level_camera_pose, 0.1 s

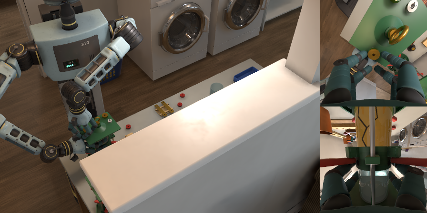R -280 1188 989, 81 21 54, -56 0 83, 68, tips 19 -42 131, 19 43 131, -19 38 131, -19 -38 131. L -326 1101 943, 0 100 0, 95 0 -30, 29, tips 18 23 131, 19 -22 131, -19 -11 127, -19 9 127. Base. Camera 1343, -1 71 70, 100 2 0
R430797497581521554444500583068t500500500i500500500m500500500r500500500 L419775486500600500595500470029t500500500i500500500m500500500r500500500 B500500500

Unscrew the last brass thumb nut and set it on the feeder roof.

R430797497581521555444500583053t499534494i504450483m504454482r504546483 L416775488500600500559500419030i500498500m500491502r500510502
